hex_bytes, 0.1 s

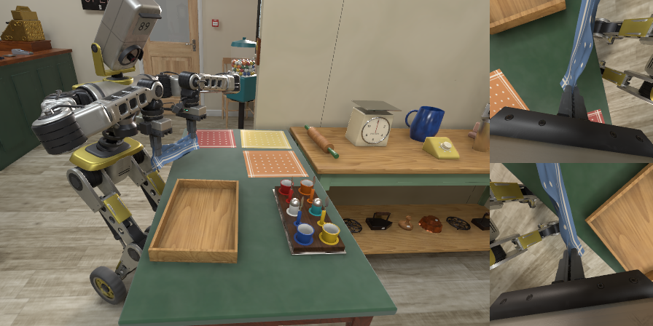R -280 397 815, -1 100 -1, 88 0 -47, 2. L -191 398 982, 0 100 0, -88 0 47, 2. Base. Camera 543, 2 46 89, 100 -4 0

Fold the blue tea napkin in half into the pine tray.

800800800800800800FFF800800800800800800FFF800800800
